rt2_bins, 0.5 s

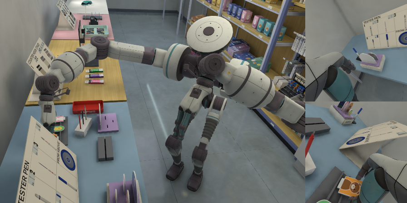R 898 -490 52, 14 -13 -98, 69 73 0, 32, tips 21 24 153, 21 95 154, 9 56 79. L 724 134 290, 0 0 -100, -100 0 0, 119, tips 22 14 152, 30 -130 154, 6 -130 154. Base. Camera 1471 360 887, -75 -38 -55, -50 86 8

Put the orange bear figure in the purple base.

0 120 135 133 150 153 129 220 128 128 128 128 128 128 128 128 128 128 128 128 128 128 128 0 128 128 128 128 128 128 128 128 128 128 128 128
